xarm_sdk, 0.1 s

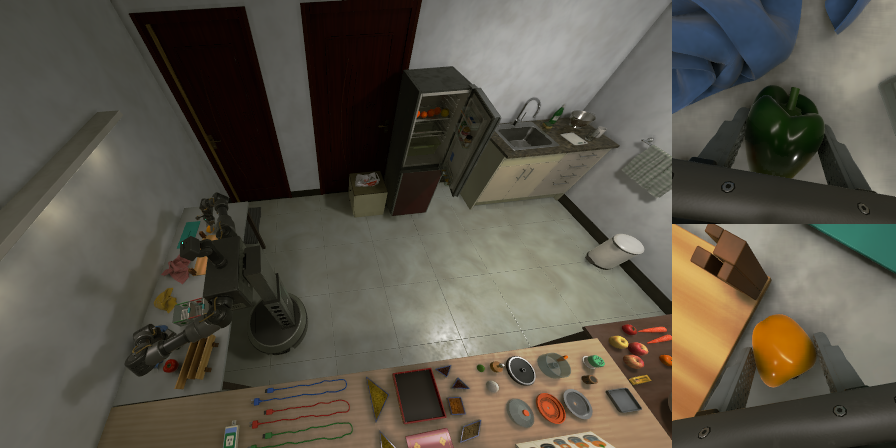R 406 -712 41, 30 23 -93, 60 -80 0, 58. L 544 200 35, 6 -5 -100, -62 -78 0, 65. Base. Camera -473 749 1702, -11 -60 -79, -98 21 -3
right.set_servo_cartesian([406.4, -712.4, 41.4, -179.8, -22.0, 36.6])
right.set_gripper_position(447)
left.set_servo_cartesian([544.0, 200.2, 35.0, 179.8, -4.2, -38.5])
left.set_gripper_position(504)
base.move(0.0, 0.0, 0.0)

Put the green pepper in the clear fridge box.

right.set_servo_cartesian([406.5, -712.5, 41.2, -179.8, -22.0, 36.6])
right.set_gripper_position(436)
left.set_servo_cartesian([544.2, 200.0, 54.8, 179.7, -4.2, -38.5])
left.set_gripper_position(494)
base.move(0.1, 0.0, 0.0)
